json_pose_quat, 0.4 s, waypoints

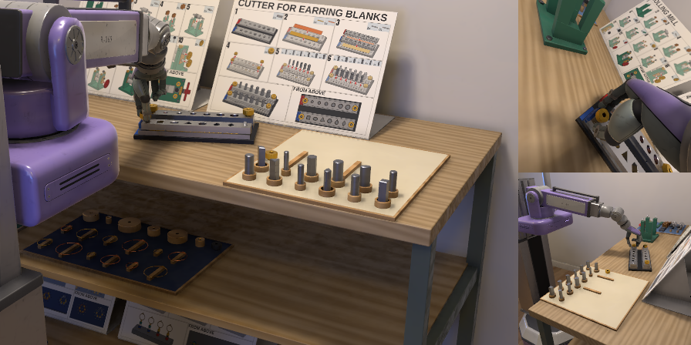R 623 180 55, 2 -5 -100, 76 65 -2, 30, tips 15 25 122, 24 70 123, 6 71 123, -9 31 78, -18 32 69. Base. Camera -864 -854 626, 83 42 -37, 45 -89 1
{"arm": {"position": [0.623, 0.180, 0.055], "rotation": [0.020, 0.416, 0.909, -0.019], "gripper": 0.030, "thumb": [0.015, 0.025, 0.122], "index": [0.024, 0.070, 0.123], "middle": [0.006, 0.071, 0.123], "ring": [-0.009, 0.031, 0.078], "little": [-0.018, 0.032, 0.069]}, "base": [0.000, 0.000, 0.000]}

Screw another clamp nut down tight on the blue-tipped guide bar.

{"arm": {"position": [0.624, 0.180, 0.057], "rotation": [0.012, -0.019, 1.000, 0.002], "middle": [0.006, 0.070, 0.123], "little": [-0.017, 0.032, 0.071]}}
